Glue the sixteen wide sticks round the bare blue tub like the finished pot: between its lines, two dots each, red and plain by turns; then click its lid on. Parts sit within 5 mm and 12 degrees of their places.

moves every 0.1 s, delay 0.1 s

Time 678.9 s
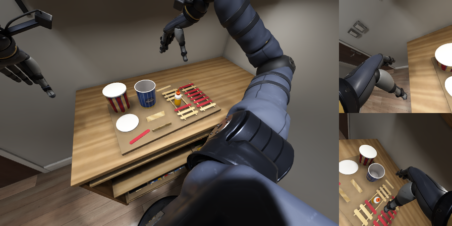C548 R503552376500600500425500566096t515488623i521606624m504606625r487607622l472604602e583552342 L402559331500600500575500434096t515512623i521394624m504394625r487393622l472396602e396541244 E451548

hold
B497500502
B489500507
B477500514
B466499520
L503497495 B456499526
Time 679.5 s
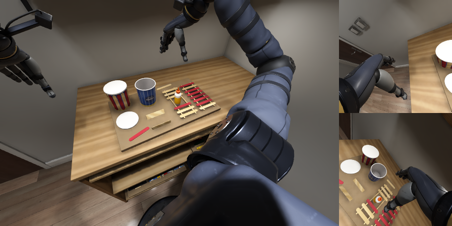C549 R503553375500600499425501566096t515488623i521606624m504606625r487607622l472604602e584551342 L402559331500600499575499434096t515512623i521394624m504394625r487393622l472396602e395540245 E451548

R501498497 B448499530
B442498534
B438498538
L500499499 B435498538
B434498537
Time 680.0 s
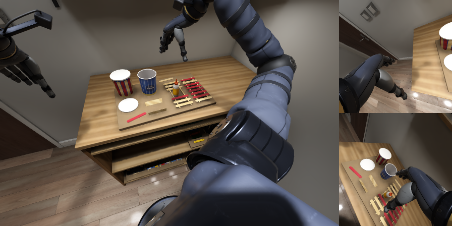C548 R503553376500600500425500566096t515488623i521606624m504606625r487607622l472604602e583551343 L402559331500600500575500434096t515512623i521394624m504394625r487393622l472396602e393541248 E451548

B436498537
R500500500 B440498535
B445498532
B452498528
B461499522
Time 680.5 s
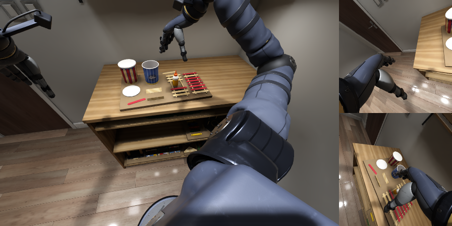C548 R503552376500600500425500566096t515488623i521606624m504606625r487607622l472604602e583551343 L401558331500600500575500434096t515512623i521394624m504394625r487393622l472396602e393541247 E451548

L499501502 B472499515
R500501502 L500502503 B483499509
L499502503 B493500503
B499500494
B501500484
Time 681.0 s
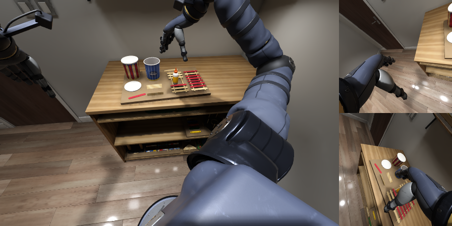C548 R503552376500600500425500566096t515488623i521606624m504606625r487607622l472604602e583552343 L402559331500600500575500434096t515512623i521394624m504394625r487393622l472396602e395541244 E451548

B501500472
R503499499 L502499500 B500500462
R503500500 L503499501 B500500453
B500500445
R501500500 B500500437
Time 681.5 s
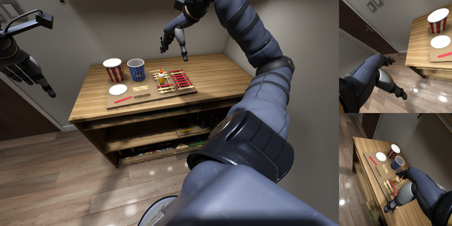C548 R504553376500600500425500566096t515488623i521606624m504606625r487607622l472604602e581552344 L402559332500600500575500434096t515512623i521394624m504394625r487393622l472396602e395541242 E451548

B500500431
L501499500 B500500426
B500500423
B500500421
B500500421
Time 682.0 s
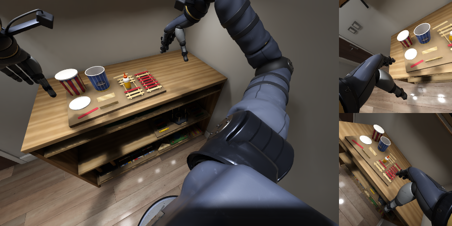C548 R504553375500600500425500566096t515488623i521606624m504606625r487607622l472604602e580553345 L402559332500600500575500434096t515512623i521394624m504394625r487393622l472396602e395540241 E451548

B500500422
B500500425
B500500430
B500500436
B500499443
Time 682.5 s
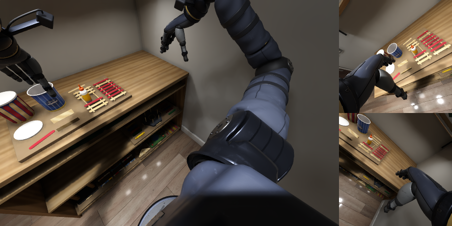C549 R504553375500600500425500566096t515488623i521606624m504606625r487607622l472604602e580553344 L402559332500600500575500434096t515512623i521394624m504394625r487393622l472396602e395540242 E451548

L499500499 B500499451
B500499460
L499500498 B500499470
R498499500 B500499480
L498500499 B500499491
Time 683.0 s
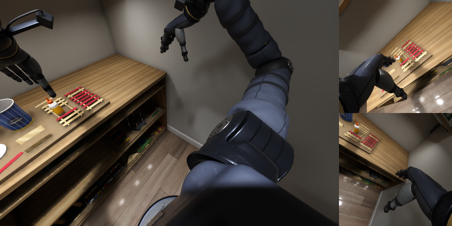C548 R504553375500600500425500566096t515488623i521606624m504606625r487607622l472604602e583553342 L402559332500600500575500434096t515512623i521394624m504394625r487393622l472396602e396540244 E451548

R498500499 L498500499 B505499499
B515499504
B529500509
B541500514
B551501517
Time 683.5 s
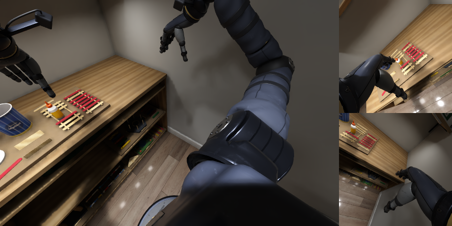C548 R503552376499600500425499566096t515488623i521606624m504606625r487607622l472604602e584552341 L401558332500600500575500434096t515512623i521394624m504394625r487393622l472396602e396541244 E451548

B558501517
B562501517
B562501516
L500500500 B560501516
B554501514
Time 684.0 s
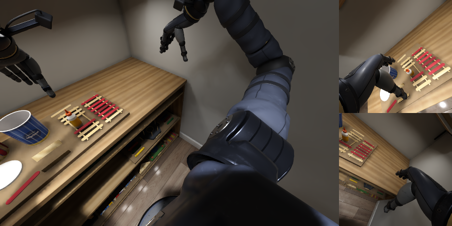C549 R503553375500600500425500566096t515488623i521606624m504606625r487607622l472604602e587552339 L402559331500600500575500434096t515512623i521394624m504394625r487393622l472396602e398541242 E451548

B546501512
B535501509
B523501506
B510501502
hold
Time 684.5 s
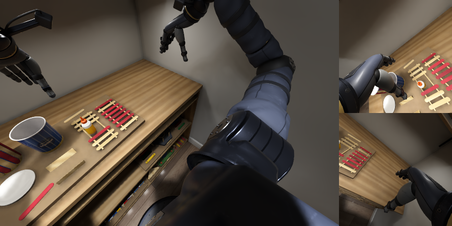C549 R504553375500600500425501566096t515488623i521606624m504606625r487607622l472604602e585552341 L402559331500600500575499434096t515512623i521394624m504394625r487393622l472396602e397541243 E451548

hold
hold
hold
hold
hold
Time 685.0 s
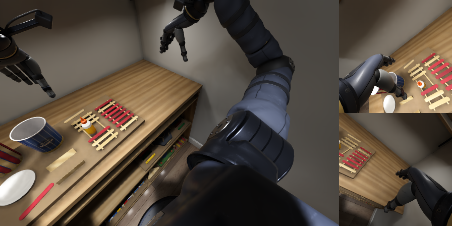C548 R503553375500600500425500566096t515488623i521606624m504606625r487607622l472604602e583552342 L402559331500600500575500434096t515512623i521394624m504394625r487393622l472396602e396541244 E451548

hold
hold
hold
B500500500 E501500
E515500
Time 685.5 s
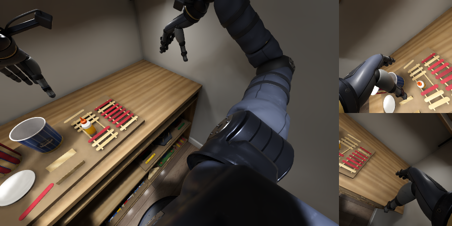C548 R503553375500600500425500566096t515488623i521606624m504606625r487607622l472604602e583552342 L402559331500600500575500434096t515512623i521394624m504394625r487393622l472396602e396541244 E451548

E543501
E577502
E608503
E626504
E630504
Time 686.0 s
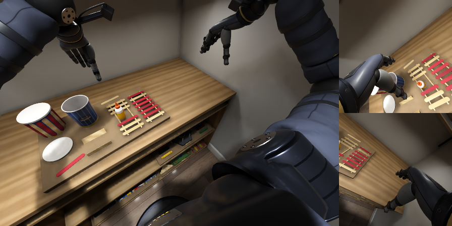C549 R551552366500600500451500587096t515488623i521606624m504606625r487607622l472604602e616552308 L441559359500600500549500413096t515512623i521394624m504394625r487393622l472396602e406540278 E471549

E617504
E589503
E553502
hold
hold
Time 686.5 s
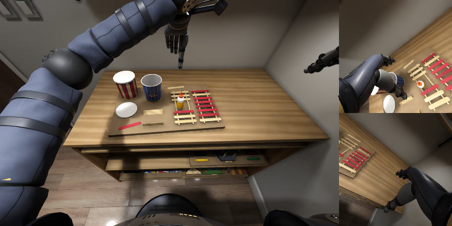C550 R610552325500600500499500600096t515488623i521606624m504606625r487607622l472604602e638551243 L509558371500600500501500400096t515512623i521394624m504394625r487393622l472396602e440540318 E499550

hold
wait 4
R499501500
R498502501500500501500
R497504503500501503500
R496507504500501504500e500507504
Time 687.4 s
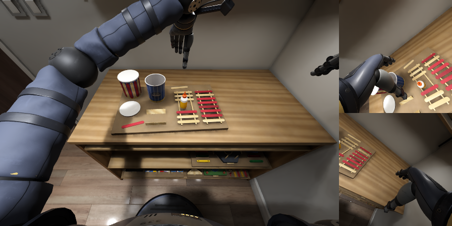C550 R612553322499600500502500600096t515488623i521606624m504606625r487607622l472604602e639552239 L514558371500600500498500400096t515512623i521394624m504394625r487393622l472396602e443540320 E501550

R494509506500501505500e500511505
R491510508500502506500e499511509
R488512509499502506500e499512510
R484513511499501507500e498514513
R481514514500501508500e497514515
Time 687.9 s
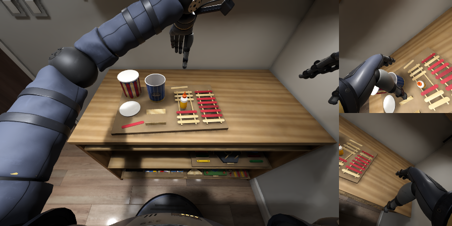C550 R608558325490599499505501600096t515488623i521606624m504606625r487607622l472604602e638557242 L514558371500600500498500400096t515512623i521394624m504394625r487393622l472396602e443540320 E501550

R476513516500500508500e496514518
R471513516499499508500e495513521
R466511517499499508500e494511524
R462510518499499508500e493509526
R458507518499498507500e491505529
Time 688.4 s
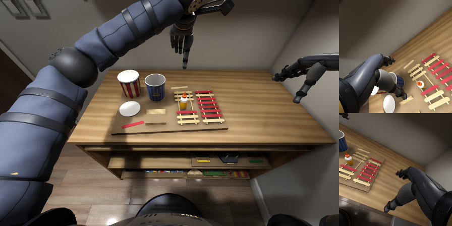C550 R595564333476597498504503600096t515488623i521606624m504606625r487607622l472604602e636564253 L514558371500600500498500400096t515512623i521394624m504394625r487393622l472396602e443540320 E501550

R454506517499496505500e489501532
R450504515499496504500e489497532
R448502513499496503500e488493532
R448501510499496501500e486489533
R448500507499496499500e485486533
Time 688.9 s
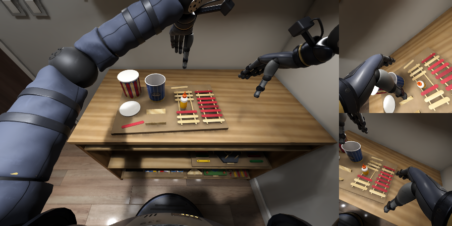C550 R567568342467594493498507600096t515488623i521606624m504606625r487607622l472604602e630564270 L514558371500600500498500400096t515512623i521394624m504394625r487393622l472396602e443540320 E501550

R450500505500496498500e484482531
R454500503500496496500e485478527
R457500500501497495500e484473525
R462501498501498494500e483471521
R467502498502498493500e484471518
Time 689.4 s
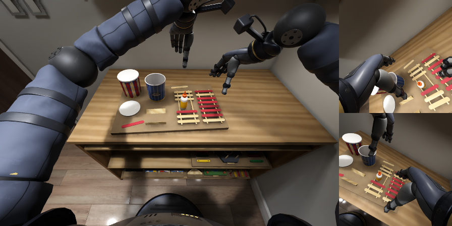C550 R541567345473596490491507599096t515488623i521606624m504606625r487607622l472604602e621552287 L514558371500600500498500400096t515512623i521394624m504394625r487393622l472396602e443540319 E501550

R473503498502499493500e485470514
R478504498502500493500e484471512
R483504499503501492500e485471509
R487503500503501492500e485472507
R491503500503501493500e487475504
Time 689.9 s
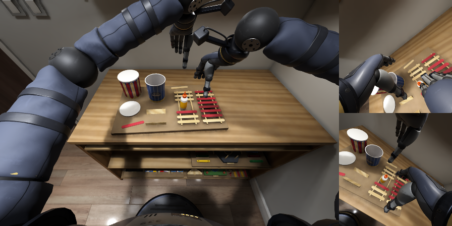C550 R528570344487599494491505599096t515488623i521606624m504606625r487607622l472604602e612536295 L514558371500600500498500400096t515512623i521394624m504394625r487393622l472396602e443540320 E501550

R494503500503501494500e489478502
R497502500503502495500e491481501
R498501500502502496500e492484500
R499501500501501496500
R500500501e496492500
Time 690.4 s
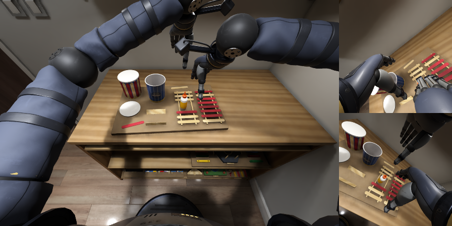C550 R525571344498600499494501600096t515488623i521606624m504606625r487607622l472604602e606525296 L514558371500600500498500400096t515512623i521394624m504394625r487393622l472396602e443540320 E501550

R500500501501500499500
hold
hold
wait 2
Li501500500r500505501
Lm501500500r500528499l501515506
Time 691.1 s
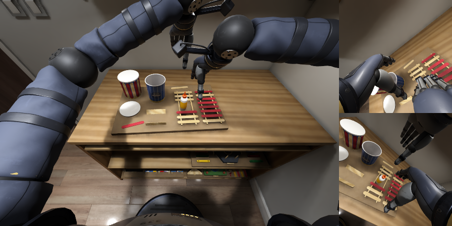C550 R525572345500600500494500600096t515488623i521606624m504606625r487607622l472604602e605523296 L514558371500600500498500400096t515512623i521394624m504394625r487393622l472396602e443540320 E501550

Li502500500m502500500r501560477l505546502
Lr502557452l507562477
Lr505530449l506544454
Lr501505470l504515459
Lr500500490l501500482
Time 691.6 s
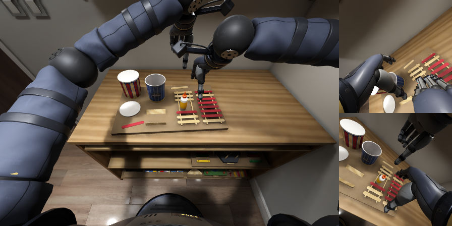C550 R525572345500600500494500600096t515488623i521606624m504606625r487607622l472604602e605523296 L514558371500600500498500400096t515512623i523394624m506394625r490460577l478461581e443540320 E501550

Lr500500498l501500497
Lr500500499l500500498
Ri501500500r500495501 Ll500500498
Rm501500500r500472499l501485506
Ri502500500m502500500r501441477l505454502 Ll500500499
Rr502443452l507438477
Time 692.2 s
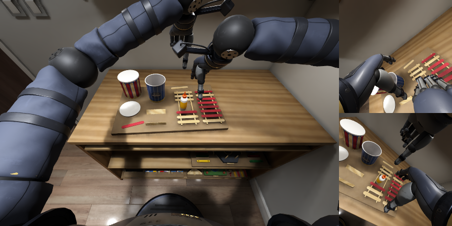C550 R525572345500600500494500600096t515488623i522605624m504606625r487596623l472600604e605523296 L514558371500600500498500400096t515512623i523394624m506394625r490460566l478461561e443540320 E501550

Rr504470449l505456453
Rl502485461
Rl501500480
hold
R503504499r500500499l501500498 L499501499500499499500t500494501i500510501m500507500
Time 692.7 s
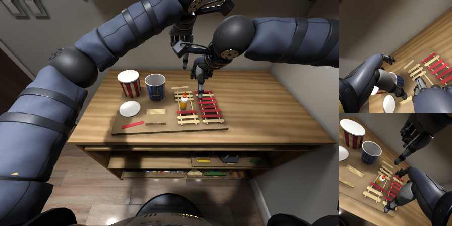C550 R525572345500600500494500600096t515488623i523606624m506606625r490540567l478539562e605523296 L514558371500600500498500400096t515512623i523394624m506394625r490460566l478461560e443540320 E501550

R510513498l500500499 L496504496502497495500t500488501i500515501m500512500
R517524496 L493508492503494491500t500488501i501513500m500512500
R523533495 L491512490504492489500t500488500i501510500m500512500
R527539494 L490514488504491487500t500495500i500505500m500505500
R529541494e523521483 L490514487504490486500t500494500i500503500m500505500
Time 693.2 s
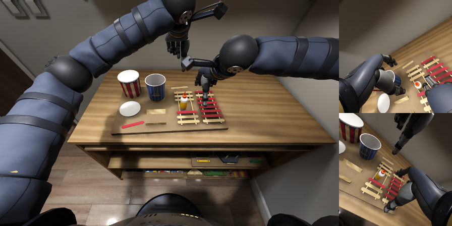C550 R532581343500600500494500600096t515488623i523606624m506606625r490540566l479539560e611529293 L511562368511599505506504400073t515498624i524412625m506408625r490460566l478461560e436546320 E501550

R529541494 L489514487504490486500m500501500
R528540494 L489514487504490486500t500489500i500505500m500505500r500500498l501499498
R525537494 L489515487504490486500t500498500i500501500m500501500r500500499l501500500
R520528496 L490515487505491486500t500501500i500499500m500502500r500500501
R513518497 L490515487505491486500r500500501
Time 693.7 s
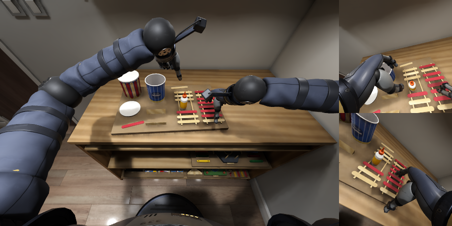C550 R547603340500600500494500600096t515488623i523606624m506606625r490540566l479539560e623541283 L506569362535592517527508404058t515488624i524417625m506414625r490460565l479461559e423559317 E501550

R506508498 L489515487504490486500e482522490
L489515487504490486500
L490515487504490486500
L491516487504490486500
L491517488505490486500
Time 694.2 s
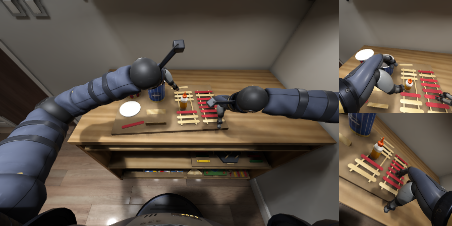C550 R551608339500600500494500600096t515488623i523606624m506606625r490540566l479539560e625544280 L502577355554578533546506411062t515491624i524415625m506415625r490460566l479461560e413573312 E501550

L494522491505491486500
L503533497503492488500e498528487
L511541504502494492500e505526490
L517544511502497496500e511524492
L519540513e513519495
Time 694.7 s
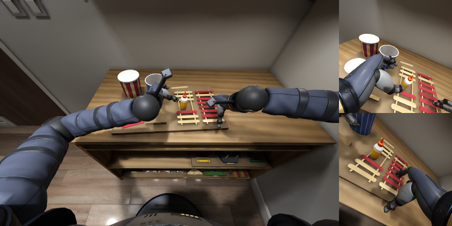C550 R551608339500600500494500600096t515488623i523606624m506606625r490540566l479539560e625544281 L502591353563561548560500420062t515491624i524415625m506415625r490460566l479461560e411588304 E501550

L516530511
L510519508
L504509503
hold
hold
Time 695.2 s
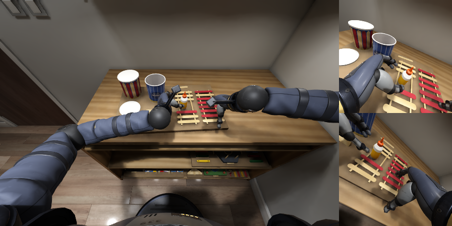C550 R551608339500600500494500600096t515488623i523606624m506606625r490540566l479539560e625544280 L508605358563560549561500421062t515491624i524415625m506415625r490460566l479461560e416595303 E501550

L500500500
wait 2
L505505504t500498500i500503500m501503500
L511510509t500497500i500502500m500502500l500500499
L517515513499500500500t500492500i500504500m500503500r500500498l500500498
L518517514t500499500i500501500m500501500r500501500l500499500
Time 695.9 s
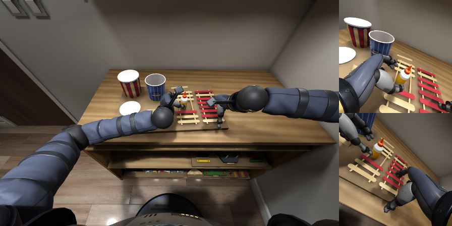C550 R551608339500600500494500600096t515488623i523606624m506606625r490540566l479539560e625544281 L512608361563560549561500420058t515489624i524417625m506417625r490460566l479461559e419596303 E501550

L515515511t500495500i500504500m500504500r500500499l500500499e514502503
L511510507t500501500i500501500m500501500r500500501l500500501
L505504504
L501501501i500499500
hold
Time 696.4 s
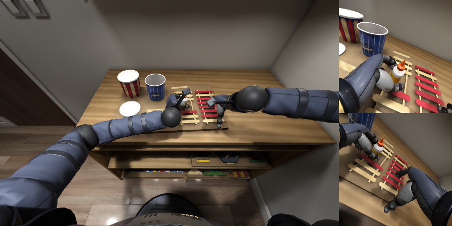C550 R551608339500600500494500600096t515488623i523606624m506606625r490540566l479539560e625544280 L518614365563561548561500420052t515486625i524420625m506419625r490460566l478461559e426597304 E501550

Lt500496500i500504500m500504500
Lt500495500i500505500m500505500
L500500500t500495500i500505500m500505500
Lt500496500i500505500m500505500
Lt500496500i500505500m500505500
Lt500496500i500505500m500505500
Lt500496500i500505500m500505500
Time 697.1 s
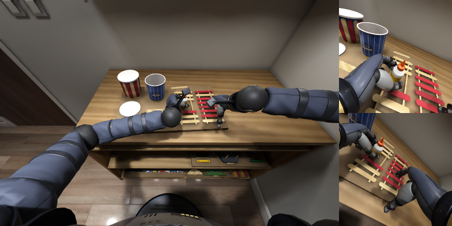C550 R551608339500600500494500600096t515488623i523606624m506606625r490540566l479539560e625544280 L518614365563561548561500421039t515480625i524427625m506427625r490460566l478461560e426597304 E501550

Lt500495500i500505500m500505500
Lt499500500i500505500m500501500
Li500505500
Lt500494499i500501500m500503499
Lt501488498i499502499m500505498r500500498l501500498
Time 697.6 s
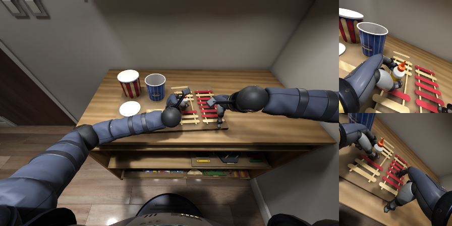C550 R551608339500600500494500600096t515488623i523606624m506606625r490540566l479539560e625544280 L518614365563561548561500421033t515479625i524434626m506430626r490460566l478461560e426597304 E501550

Lt501488498r500500497
Li499504499m500506499r500500497l501500497
Lr500500497
Li500505499m500506498r500500497l501500497
Lr500500497
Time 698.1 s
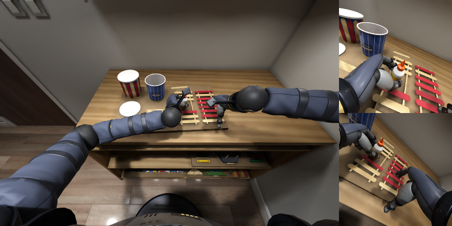C550 R551608339500600500494500600096t515488623i523606624m506606625r490540566l479539560e625544280 L518614365563561548561500421030t515477625i524433625m506431626r490460563l479461557e426597304 E501550

L500498500
L500486500r500499497l500500498
L499473500501501501500
L495468499504504508500e495480511
L490468498507507516500t501490498i499504499r499499498l500499499e490473513
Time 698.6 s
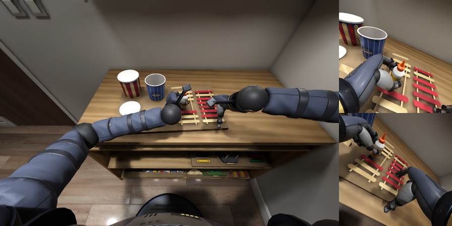C550 R551608339500600500494500600096t515488623i523606624m506606625r490540566l479539560e625544280 L518610365563560548561500420030t515477625i524433625m506431625r490460559l479461553e426595305 E501550

L487474498509508521500e487473511
L486482497510509522500e486475508
L486485498511509522500r500499499l500499499e485476506
L486485498511509523500e486476505
L486485497510509523500e486476504
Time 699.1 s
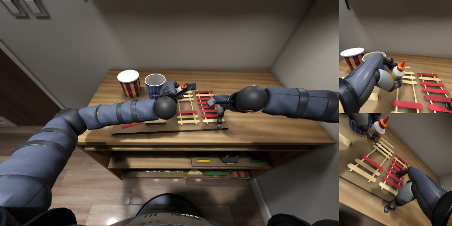C550 R551608339500600500494500600096t515488623i523606624m506606625r490540566l479539560e625544280 L511597364548572550544530415030t515477625i524433625m506431625r490459557l478460552e419581311 E501550

L486486497510509522500e484477502
L486486498510509522500e485476501
L486486498510509523500e485476500
L486486497510509523500e485476499
L486487496510509522500e484478497
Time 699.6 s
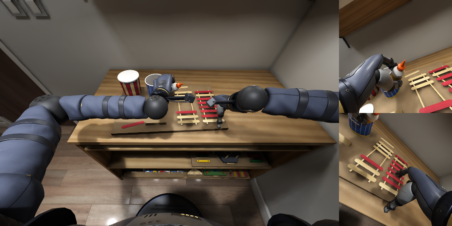C550 R551608339500600500494500600096t515488623i523606624m506606625r490540566l479539560e625544280 L502589363523577560506561421030t515477625i524433625m506431625r490458556l478459551e411568312 E501550

L486487497510510522500e483477495
L486488497510510522500e483476494
L485489496511511522500
L485490496511512521500
L484492495511514519500
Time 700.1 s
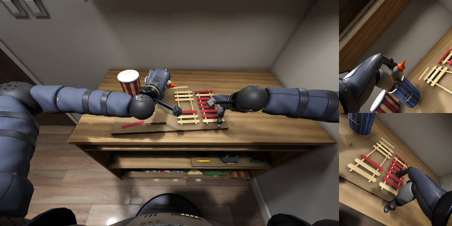C550 R551608339500600500494500600096t515488623i523606624m506606625r490540566l479539560e625544280 L493582362504569573464569437030t516477625i524433625m506431625r490458556l478459551e402556309 E501550

L483494495510515518500
L483496494510516518500e469483476
L484497494510518517500
L483498494510518517500
L482498494510518517500
